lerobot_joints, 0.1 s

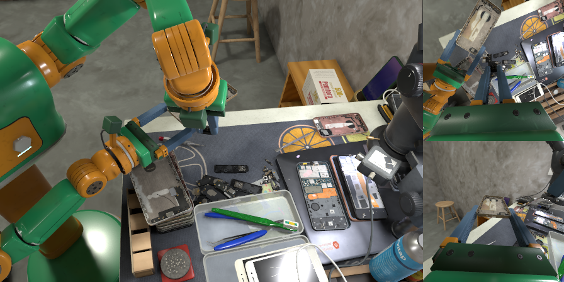R joints 30 -11 -72 92 -153 20 0, 266 299 136, 17 99 1, 99 -17 -1, 69. L joints -38 147 52 85 119 -106 -26, 355 253 202, -8 33 -94, 88 46 9, 14. Torso joints 643. Camera 565 -36 640, -34 49 -80, 80 61 4
{"right_j1.pos": 30.3, "right_j2.pos": -11.4, "right_j3.pos": -71.5, "right_j4.pos": 92.1, "right_j5.pos": -152.6, "right_j6.pos": 19.7, "right_j7.pos": 0.0, "right_grip.pos": 86, "left_j1.pos": -38.1, "left_j2.pos": 147.2, "left_j3.pos": 51.7, "left_j4.pos": 85.0, "left_j5.pos": 118.6, "left_j6.pos": -105.6, "left_j7.pos": -26.0, "left_grip.pos": 18, "t1.pos": 643.5}

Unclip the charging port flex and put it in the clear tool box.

{"right_j1.pos": 30.3, "right_j2.pos": -11.4, "right_j3.pos": -71.5, "right_j4.pos": 92.1, "right_j5.pos": -152.6, "right_j6.pos": 19.6, "right_j7.pos": 0.0, "right_grip.pos": 74, "left_j1.pos": -39.0, "left_j2.pos": 146.7, "left_j3.pos": 53.4, "left_j4.pos": 87.3, "left_j5.pos": 116.7, "left_j6.pos": -102.4, "left_j7.pos": -32.6, "left_grip.pos": 14, "t1.pos": 643.5}
